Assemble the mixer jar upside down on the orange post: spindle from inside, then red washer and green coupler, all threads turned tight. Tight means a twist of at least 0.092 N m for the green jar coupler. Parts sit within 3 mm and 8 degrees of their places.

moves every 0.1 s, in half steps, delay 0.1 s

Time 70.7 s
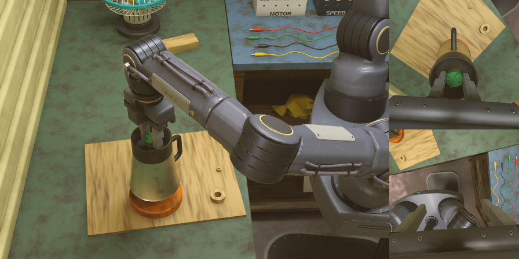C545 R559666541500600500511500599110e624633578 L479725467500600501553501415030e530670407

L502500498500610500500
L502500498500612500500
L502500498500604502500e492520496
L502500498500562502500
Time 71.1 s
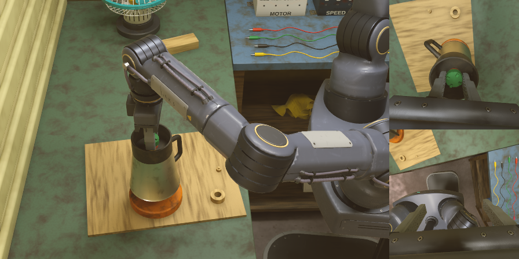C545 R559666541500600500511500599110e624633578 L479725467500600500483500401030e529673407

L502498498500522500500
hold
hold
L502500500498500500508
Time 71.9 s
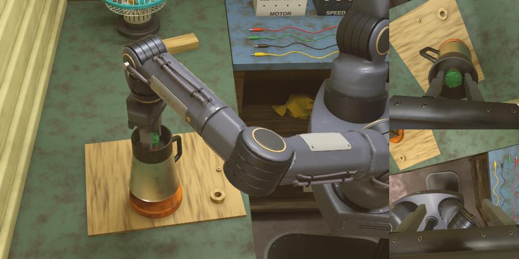C545 R559666541500600500511500599110e624633578 L479726467500600500465500406038e528675407

L502498500502454500500
L502498498500412500500e504486502
L502498500498394500500
L502498500500390500500
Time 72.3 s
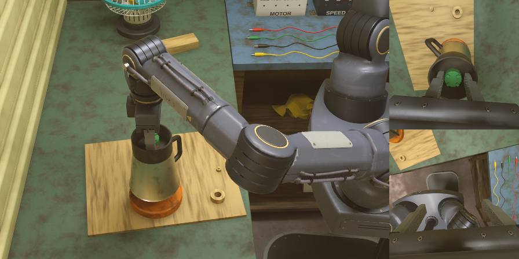C545 R560666541500600500511500599110e624633578 L479725467500600500509500400038e529673406

L502498500500390500500e508482506
L504498500500390500500
L502498500500390500500
L502498500500390500500e506482508
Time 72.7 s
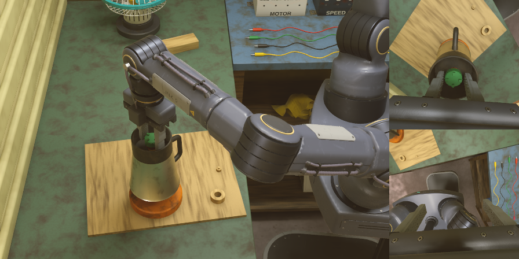C545 R559666541500600500511500599110e624633578 L479725467500600500580500440038e531668408

L502498500500390498500
L502498500500390498500
L502498500500390500500e508480510
L504498500500390500500
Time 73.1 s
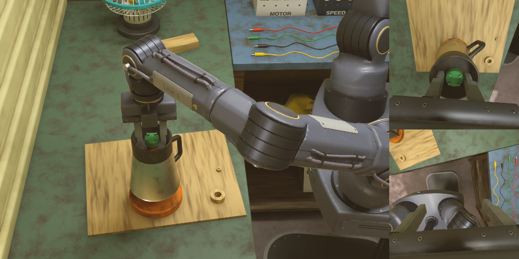C545 R559666541500600500511500599110e624633578 L479725467500600500596500529038e533662410

L504500500500390500500
L502498498500390500500e508482512
L502498500500392500500
L502498500500390500500
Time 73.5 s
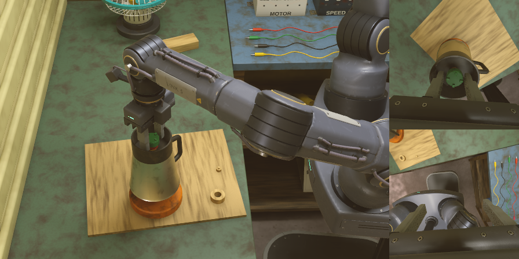C545 R560666541500600500511500599110e624633578 L479725467500600500552500586038e535659412

L504498500500390498500e506484514
L502498500500390498500
L502498500500390500500
L502498500500390500500e508484516
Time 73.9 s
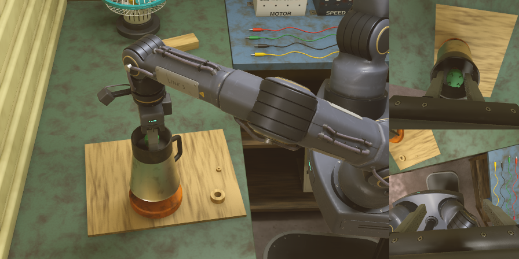C545 R559666541500600500511500599110e624633578 L479725467500600500462500592038e537653416

L502498500500390500500
L502500500500388500500
L502500500500390500500e506486516
L502498500500392500500
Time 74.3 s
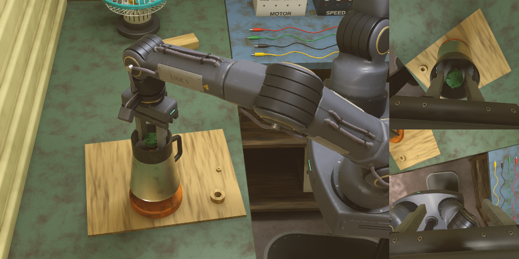C545 R559666541500600500511500599110e624633578 L479725467500600500410500544038e539650419

L502498500500388500500
L502498500500396500500e506488518
L502498500500436500500
L502498498500476500500
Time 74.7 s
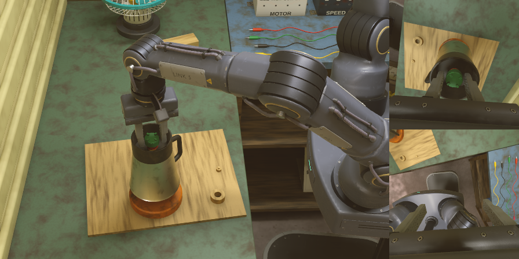C545 R560666541500600500511500599110e624633578 L479725467500600501406500466038e541647423

hold
L502498500500500500497
hold
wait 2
L502500498
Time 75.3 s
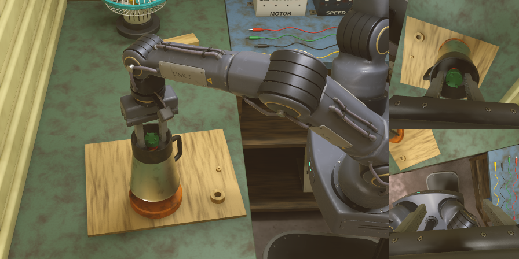C545 R559666541500600500511500599110e624633578 L479725467500600501407500464038e541647423

L502500498500500500497
hold
L502498500500500500497
hold
hold
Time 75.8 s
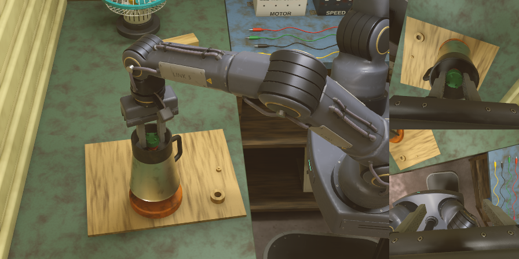C545 R559666541500600500511500599110e624633578 L479725467500600500407500464031e541647423

L502498500500508500497
L502498500500548500500
L502498500500588500500
L504498500500606500500e490516478
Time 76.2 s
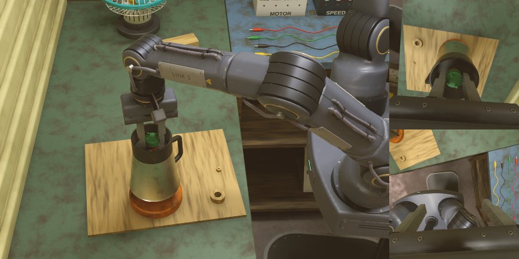C545 R559666541500600500511500599110e624633578 L479725467500600500401500488030e541648423

L504498500502612500500
L504498500502612500500
L504498500500612500500
L504498500500610500500e488522482
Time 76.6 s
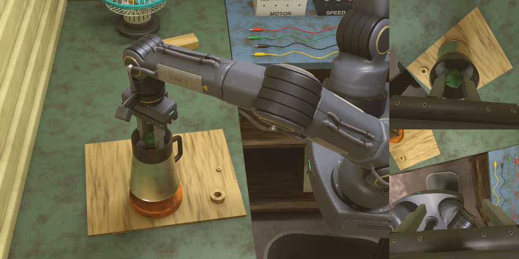C545 R559666541500600500511500599110e624633578 L479725467500600500424500565030e539651419

L504498498500610500500
L504498498500612500500
L504498498500610500500e488522484
L502500498500612500500
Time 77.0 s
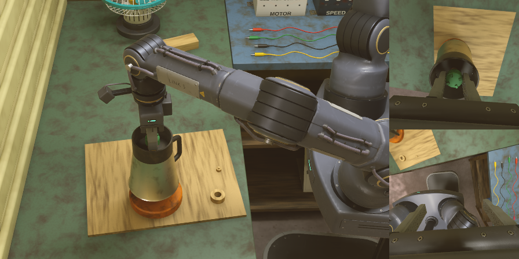C545 R559666541500600500511500599110e624633578 L479725467500600500508500600030e536656414

L502500498500610500500
L502500498500610500500e488524488
L502500498500610500500
L502500498500610500500
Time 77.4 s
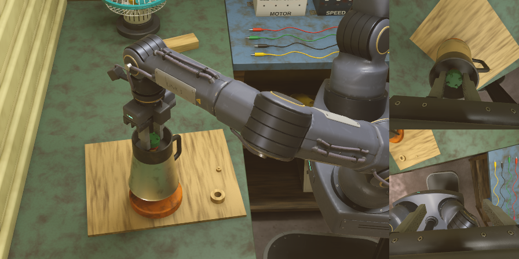C545 R559666541500600500511500599110e624633578 L479725467500600500579500561030e534661411

L502500500500610500500e488524488
L502500498500610500500
L502500498500612500500
L504500498500612500500e490526490
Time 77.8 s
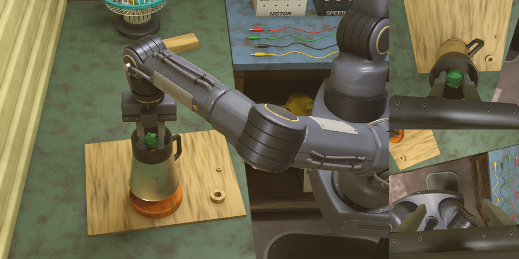C545 R559666541500600500511500599110e624633578 L479725467500600500600500493030e532664409

L504500498500610500500
L504500498500612500500
L502500498500612500500e488524494
L502500498500612500500
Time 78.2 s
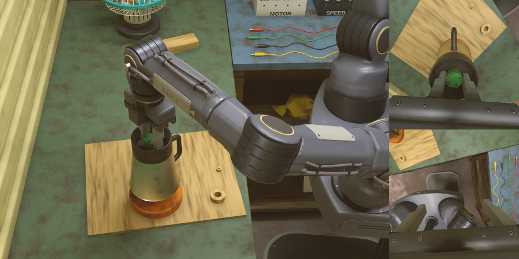C545 R559666541500600500511500599110e624633578 L479726467499600501561501421030e531668408

L502498498500610500500e488524498
L502498498498610500500
L502498498498604500500
L502498498500562500500e494514498
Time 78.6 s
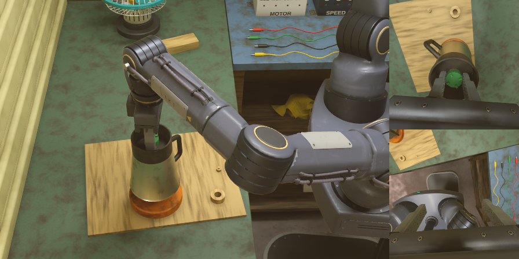C545 R559666541500600500511500599110e624633578 L479726467500600500483500401030e528673406

L502498498500524500500
hold
hold
L502498500500498500508
hold
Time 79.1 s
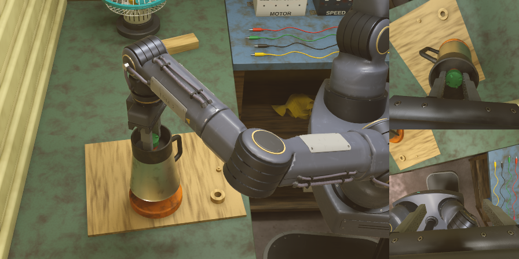C545 R560666541500600500511500599110e624633578 L479726467500600501464501407030e528675406

hold
hold
L502498500500492502500
L502498500500454500500
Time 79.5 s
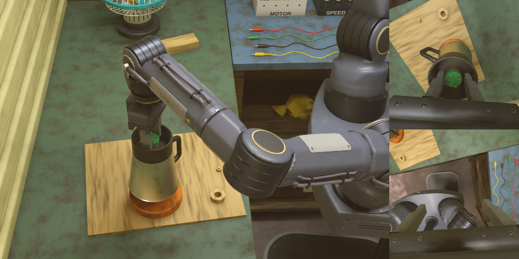C545 R559666541500600500511500599110e624633578 L479726467500600501467501406038e528675406

L502498500500414500500e504486506
L502498500498394500500
L504500500500388500500
L502498498500388500500e506482504
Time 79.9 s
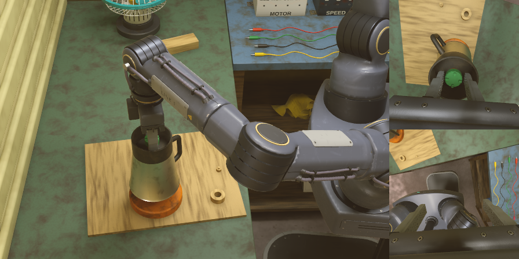C545 R559666541500600500511500599110e624633578 L479726467500600500529500404038e529672407

L502498498500390498500
L502500500500390498500
L502498500500392500500e508480508
L504498500500390500500
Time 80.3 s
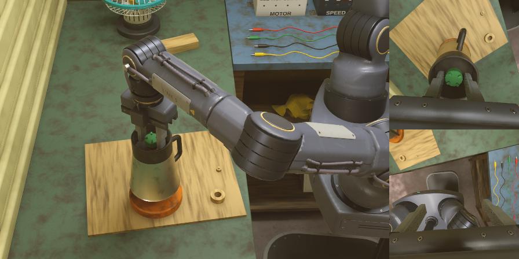C545 R559666541500600500511500599110e624633578 L479726467500600500590500457038e531667408

L502498500500388500500
L502498500500388500500e506482512
L502498500500390500500
L504500500500390498500
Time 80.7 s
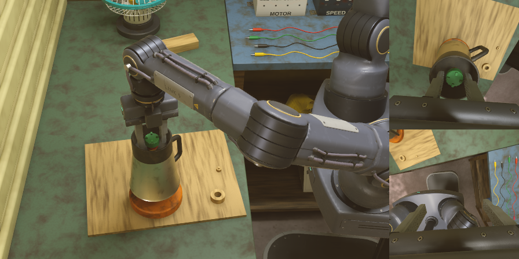C545 R560666541500600500511500599110e624633578 L479726467500600500592500539038e533663410

L504498500500390498500e508482512
L502498500500388500500
L502498500500390500500
L502498500500390500500e506482514
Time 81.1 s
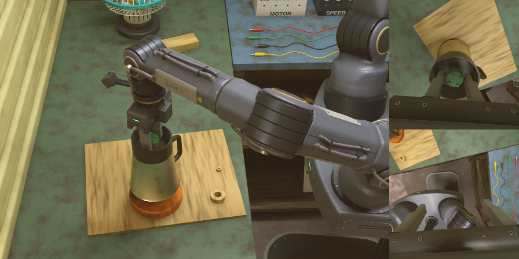C545 R559666541500600500511500599110e624633578 L479726467500600500534500594038e535658413

L502498500500388500500
L502498500500388500500
L502498500500388498500e508486516
L502498500500390500500
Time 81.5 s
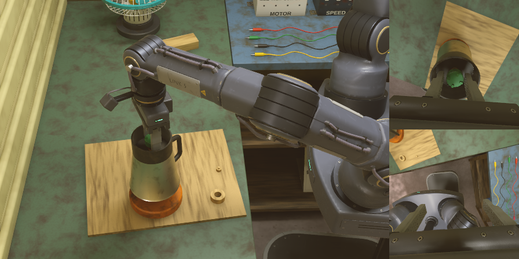C545 R560666541500600500511500599110e624633578 L479726467500600500452500588038e537653416

L502500498498390500500
L502498500500390500500e506486516
L502498500500390500500
L502498500500390500500
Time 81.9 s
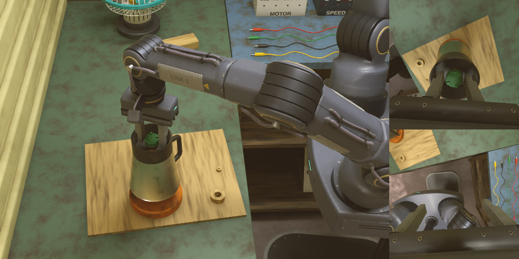C545 R559666541500600500511500599110e624633578 L479726467500600500401500514038e540649421

L502498500500396500500
L502498500500436500500
L502500500500478500500
hold
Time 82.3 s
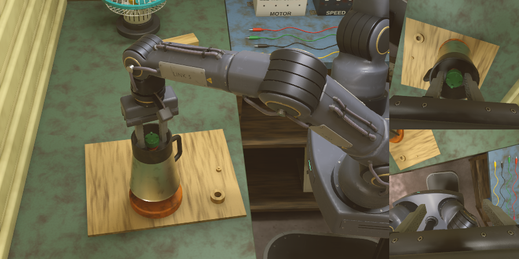C545 R560666541500600500511500599110e624633578 L479726467500600500407500464038e541647424

L502498498500500500497
hold
L502498500
hold
L502500500500500500497
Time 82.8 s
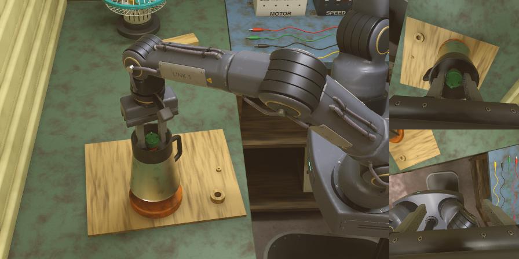C545 R560666541500600500511500599110e624633578 L479726467500600500407500464035e541647424

hold
L502498500500500500497
hold
L502498500500502500497
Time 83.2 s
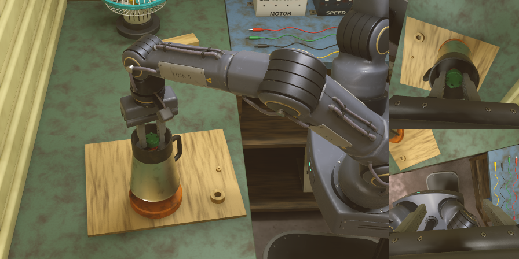C545 R559666541500600500511500599110e624633578 L479726467500600500407500464030e541647424

hold
L502498498500508500500e498504492
L502498498500546502500e494510486
L502498500500588502500
